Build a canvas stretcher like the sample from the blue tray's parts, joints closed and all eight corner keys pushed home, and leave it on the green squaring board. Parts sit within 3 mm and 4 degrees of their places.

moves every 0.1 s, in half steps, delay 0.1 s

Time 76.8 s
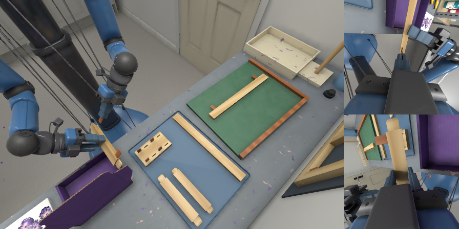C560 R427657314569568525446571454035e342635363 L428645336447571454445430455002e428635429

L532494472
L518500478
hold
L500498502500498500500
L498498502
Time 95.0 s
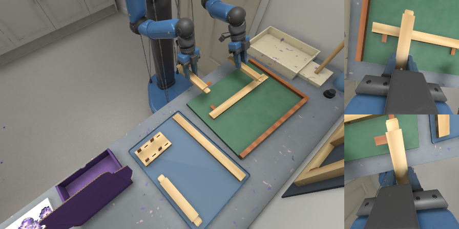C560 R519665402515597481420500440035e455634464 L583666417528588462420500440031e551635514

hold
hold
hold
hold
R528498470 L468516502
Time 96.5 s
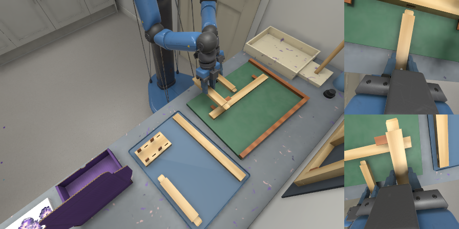C560 R538665379514597480420500440035e476633444 L557686417528589463420500439031e549635518

hold
hold
R500498502
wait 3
L504500492
L508502484
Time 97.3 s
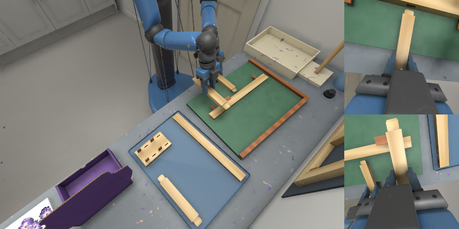C560 R538665379514597480420500440035e476633444 L557686417528589463420500439031e549635519

L510500482
L512500482
L514500482
L516500482500502500500
L522498472
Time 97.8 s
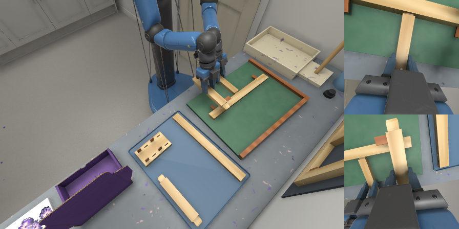C560 R538665379514597480420500440035e476633444 L561686412528589463420500440031e549635514

L531498458
L545500441
L553500429
L557498425
L559498425
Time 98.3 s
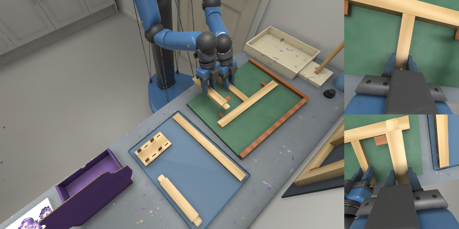C560 R538665379514597480420500440035e476633444 L573686395527589463420500440031e551631496

L557498425
L555498429
L547496437
L539496450
L528498466
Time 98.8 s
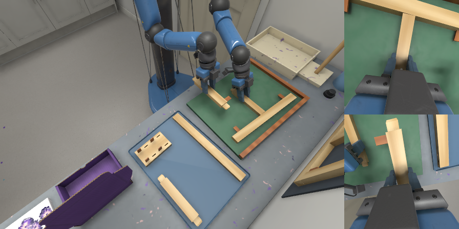C560 R538665379514597480420500440035e476633444 L586686378527589464420500440031e556624479

R498498502 L518498478
L510498486
L508496490
hold
hold
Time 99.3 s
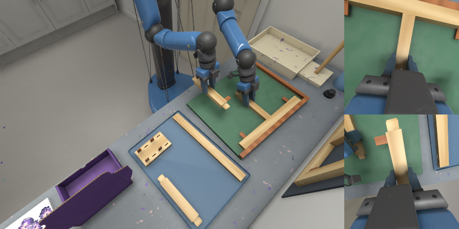C560 R537665379514597480420500440035e475633444 L590686373527589464420500440031e559620472

L502498496
hold
hold
L500500500500500500500
hold
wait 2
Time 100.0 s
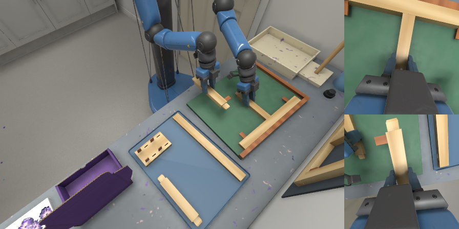C560 R537665379514597480420500440035e475633444 L590686373527589464420500440031e559620472

hold
hold
hold
hold
L500498500500500500515
L500500500
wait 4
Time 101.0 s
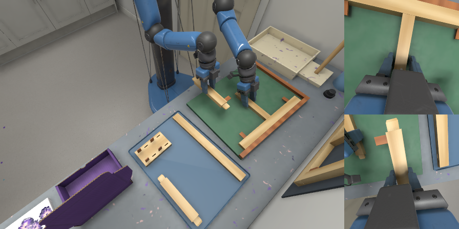C560 R537665379514597480420500440035e475633444 L590686373527589464420500440046e559619472

hold
hold
hold
L498498502498500500500
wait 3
L502466506
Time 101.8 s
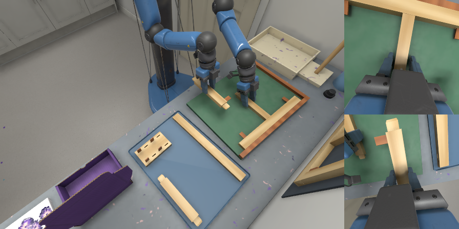C560 R537665379514597480420500440035e475633444 L590686373527589463420500440046e559620472

L506434516
L515442552502500500500
L521464590504500502500
L523478608504500502500
R504500498 L523482610504500502500
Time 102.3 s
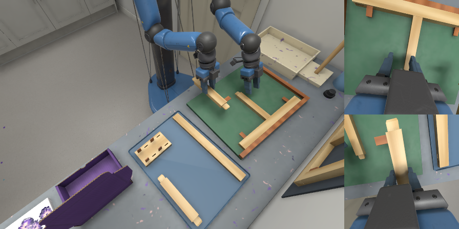C560 R537665379514597480420500440035e475633444 L593674387526590464420500440046e558626483

R518506478 L523484612504500504500
R533512456 L523484610504500504500
R547516437 L523486610506500502500
R555518431500498498500 L523486608506500502500
R553516435 L523486604504498502500
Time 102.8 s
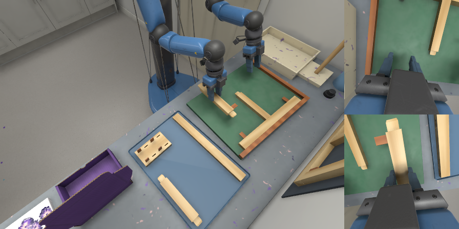C560 R545668368514597481420500440035e482631437 L600669417524591467420500441046e556633506

R545514441 L521488596504498502500
R535510454 L517490578504500502500
R526508468 L511492556
R514504482498500500500 L506496530
hold
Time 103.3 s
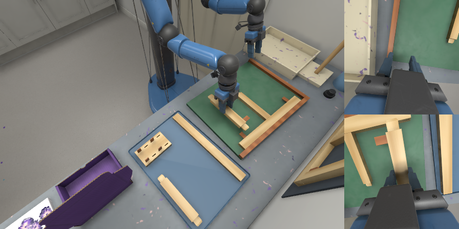C560 R556672356515597481420500440035e492624425 L605667437523593470420500440046e551635519

hold
L498498500
R498502500
R486520490
R474540480
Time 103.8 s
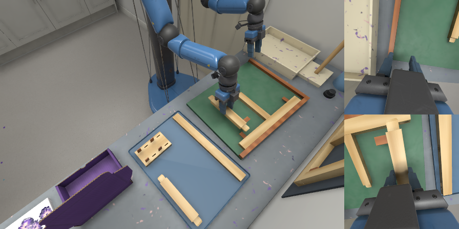C560 R555672355515597480420500440035e493624425 L605666438523593470420500440046e550635520

R474548478502502500500 L500500500
R478546480
R490536486
R498526494
R502514498
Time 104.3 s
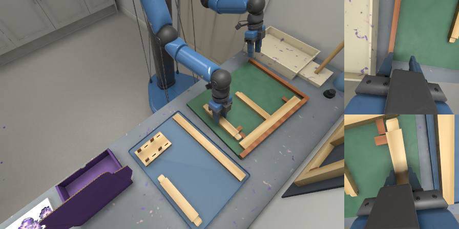C560 R550684350515597481420500440035e491624423 L605666438523593470420500440046e550635520

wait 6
R500500500
hold
hold
hold
R502498496
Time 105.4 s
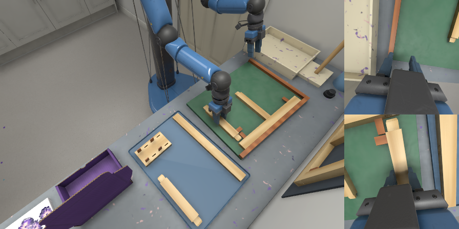C560 R550685350515597481420500440035e491624423 L605666438523593470420500440046e550635520

R504498494
R504498492
R506498490
R506498490
R506498492
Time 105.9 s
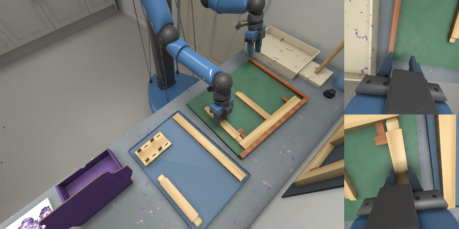C560 R552685348515597481420500440035e492622421 L605666438523593470420500440046e550635520

R506500492
R508498492
R508498492
R508498490
R506500490
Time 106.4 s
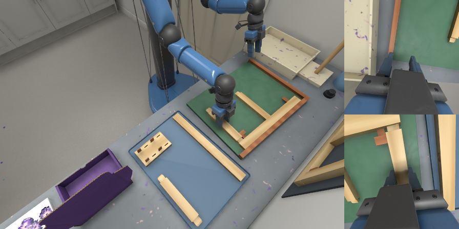C560 R553685345514597481420500440035e494620418 L605666438523593470420500440046e550635520

R506498492
R506498492
R506498492
R504498494
R502498498498500500500
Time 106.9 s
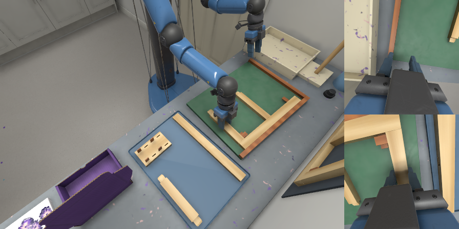C560 R555685343514597481420500440035e496618416 L605666438523593470420500440046e550635520

hold
hold
R500500500500500500500
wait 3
R500500500500500500513
hold
hold
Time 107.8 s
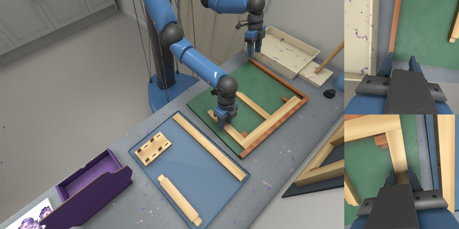C560 R555686343514597481420500440036e496618416 L605666438523593470420500440046e550635520

hold
hold
hold
R492466506
R480436514498500498500
R454444539496500498500
